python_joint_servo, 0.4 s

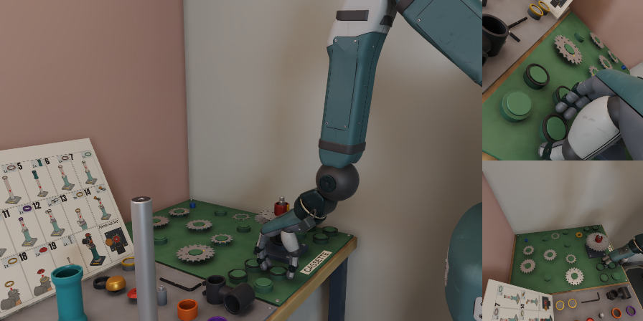R joints 5 36 139 -33 0, 477 -19 21, 2 0 -100, 100 -8 2, 46, tips 15 16 124, 21 77 126, 4 78 125. Torso joints 646. Base. Camera 91 632 405, 58 -79 -20, -81 -59 -1
arm.servo_j([0.082, 0.626, 2.422, -0.573, -0.001])
arm.gripper.move(0.046)
arm.move_thumb(0.015, 0.016, 0.124)
arm.move_index(0.021, 0.077, 0.126)
arm.move_middle(0.004, 0.078, 0.125)
torso.move(0.646)
base.move(0.000, 0.000, 0.000)

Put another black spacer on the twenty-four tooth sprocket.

arm.servo_j([0.082, 0.628, 2.422, -0.574, -0.001])
arm.gripper.move(0.037)
arm.move_thumb(0.015, 0.021, 0.124)
arm.move_index(0.021, 0.072, 0.126)
arm.move_middle(0.004, 0.073, 0.125)
